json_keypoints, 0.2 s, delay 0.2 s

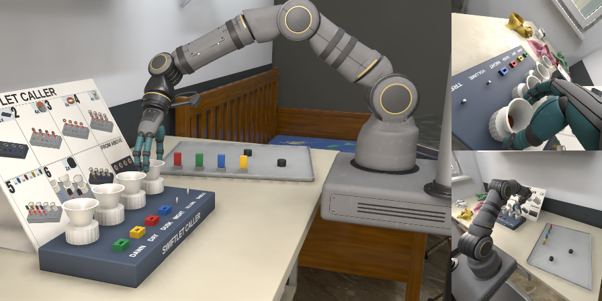R 538 212 109, 1 0 -100, 0 100 0, 65, tips 13 0 104, 20 78 105, 5 78 105. Base. Camera 68 1139 395, 30 -92 -24, -95 -31 1
{"arm": {"points": [537.5, 212.6, 229.3, 538.3, 169.7, 109.4, 538.2, 254.6, 109.1], "thumb": [12.8, 0.2, 104.2], "index": [20.3, 77.6, 105.0], "middle": [5.2, 78.0, 105.0]}, "base": [0.0, 0.0, 0.000]}

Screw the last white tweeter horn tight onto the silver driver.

{"arm": {"points": [538.7, 209.1, 228.6, 555.9, 178.6, 108.5, 520.6, 240.1, 108.8], "thumb": [13.0, 4.9, 104.2], "index": [20.3, 67.2, 105.0], "middle": [5.2, 69.4, 105.0]}, "base": [0.1, -0.1, 0.000]}
